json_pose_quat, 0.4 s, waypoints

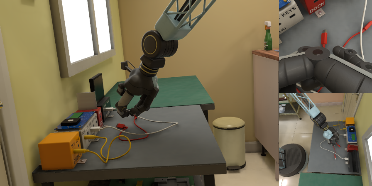R 826 -194 863, 33 -48 -82, -84 -54 -2, 13, tips 0 -12 166, 30 -54 60, 0 24 178, -30 -26 124. Camera 1006 782 1126, -22 -96 -20, -97 24 -10
{"arm": {"position": [0.826, -0.194, 0.863], "rotation": [0.137, 0.836, -0.457, 0.270], "gripper": 0.013, "thumb": [0.000, -0.012, 0.166], "index": [0.030, -0.054, 0.060], "middle": [0.000, 0.024, 0.178], "ring": [-0.030, -0.026, 0.124]}}

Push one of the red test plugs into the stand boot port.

{"arm": {"position": [0.831, -0.195, 0.852], "rotation": [0.182, 0.828, -0.475, 0.235], "index": [0.030, -0.053, 0.060], "ring": [-0.030, -0.026, 0.119]}}
